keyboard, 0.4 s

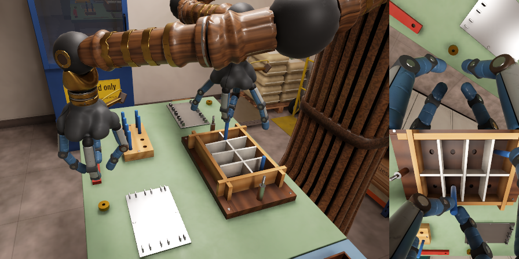R 125 432 771, 0 100 0, -41 0 -91, 5, tips 0 -12 178, 115 0 177, 0 12 178, -116 0 177. L -221 468 555, 1 100 0, 97 -1 23, 41, tips 0 30 179, 31 0 179, 0 -30 179, -31 0 179. Base. Camera 1475, 3 53 84, 100 -5 0

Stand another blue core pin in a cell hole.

R> d76 f12 s23 x5 L> s1 x1
